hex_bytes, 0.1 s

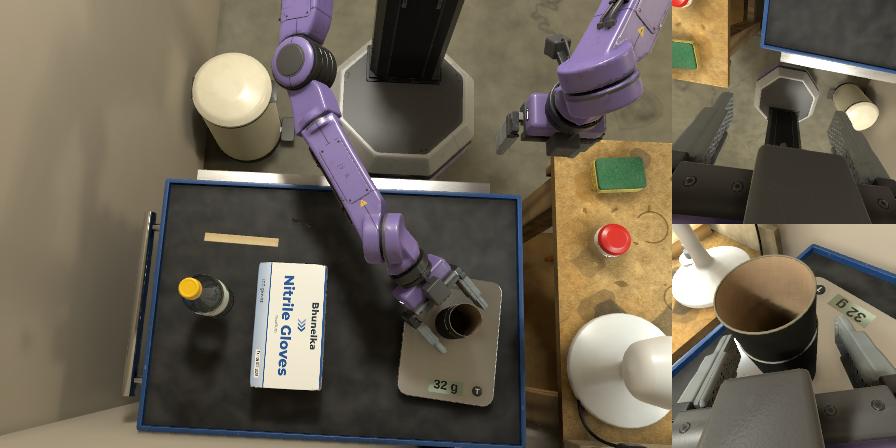R 205 1008 49, 63 47 -62, -70 0 -71, 94. L 293 812 298, 0 100 0, -100 0 5, 94. Camera 1080, 0 98 22, 100 0 0

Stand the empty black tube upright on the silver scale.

8097FF742800800800000800800800800800800000
